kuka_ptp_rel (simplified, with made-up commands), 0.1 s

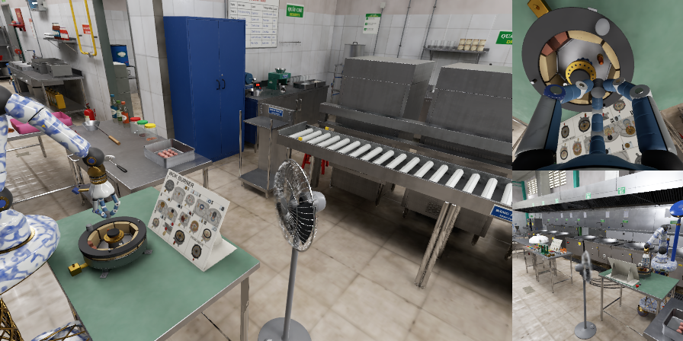R joints -5 13 -41 131 14 40 -58, 335 -178 179, 1 1 -100, 98 19 1, 18, tips 0 -16 146, 15 9 146, -16 8 146. Torso joints 592. Base. Camera -287 -1165 880, 81 40 -44, 45 -89 3

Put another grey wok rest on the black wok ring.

PTP_REL {A1 3.84, A2 -0.02, A3 -0.87, A4 0.20, A5 0.22, A6 -0.02, A7 -4.88}
GRIP(3.1)
